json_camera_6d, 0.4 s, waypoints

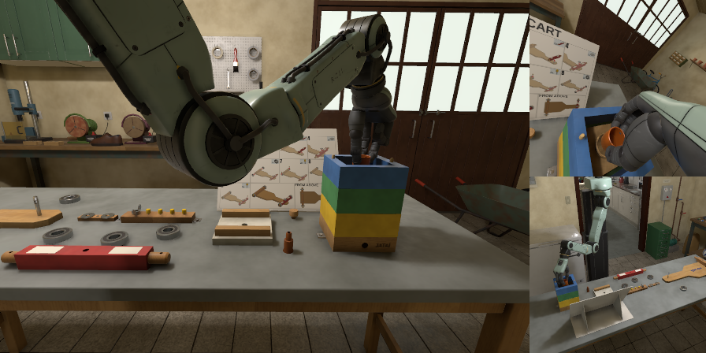R 240 -49 589, -3 96 27, 70 -18 69, 32, tips 20 31 148, 31 82 150, 8 81 149, -14 52 67. Camera 325, 1 -96 -26
{"arm": {"position": [0.240, -0.049, 0.589], "rotation": [-0.711, -0.210, 0.671, 0.703, -0.178, 0.689], "gripper": 0.032, "thumb": [0.020, 0.031, 0.148], "index": [0.031, 0.082, 0.150], "middle": [0.008, 0.081, 0.149], "ring": [-0.014, 0.052, 0.067]}}

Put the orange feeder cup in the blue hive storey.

{"arm": {"position": [0.239, -0.034, 0.592], "rotation": [-0.711, -0.210, 0.671, 0.703, -0.177, 0.689], "gripper": 0.017, "thumb": [0.021, 0.045, 0.145], "index": [0.030, 0.075, 0.148], "middle": [0.008, 0.075, 0.147], "ring": [-0.014, 0.052, 0.067]}}
